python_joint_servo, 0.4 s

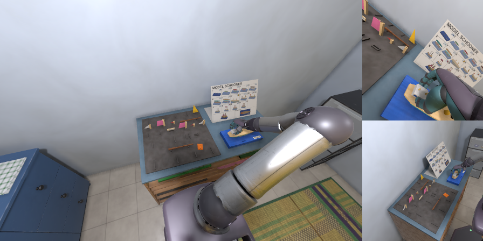R joints 77 50 29 96 36 22 -94, 451 -377 105, 3 0 -100, 100 -1 3, 25, tips 15 27 124, 24 66 125, 7 67 125, -10 42 56, -22 42 51. Torso joints 725. Base. Head -16 47. Camera 35 129 812, 64 -19 -74, -27 -96 0
arm.servo_j([1.350, 0.868, 0.499, 1.673, 0.633, 0.378, -1.633])
arm.gripper.move(0.025)
arm.move_thumb(0.015, 0.027, 0.124)
arm.move_index(0.024, 0.066, 0.125)
arm.move_middle(0.007, 0.067, 0.125)
arm.move_ring(-0.010, 0.042, 0.056)
arm.move_little(-0.022, 0.042, 0.051)
torso.move(0.725)
base.move(0.000, 0.000, 0.000)
head.move(-0.278, 0.826)

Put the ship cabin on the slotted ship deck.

arm.servo_j([1.338, 0.883, 0.489, 1.665, 0.628, 0.373, -1.627])
arm.gripper.move(0.010)
arm.move_thumb(0.016, 0.043, 0.119)
arm.move_index(0.023, 0.058, 0.122)
arm.move_middle(0.006, 0.058, 0.122)
arm.move_ring(-0.010, 0.042, 0.057)
arm.move_little(-0.021, 0.041, 0.052)
